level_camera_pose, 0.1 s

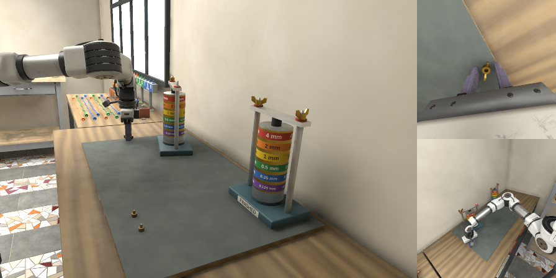R -310 376 1159, 0 100 0, -19 0 98, 37. Base. Camera 1264, 2 30 95, 100 -5 0
R423594540500600500481500598037 B500500500

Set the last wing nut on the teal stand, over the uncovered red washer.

R423594540500600500481500598000
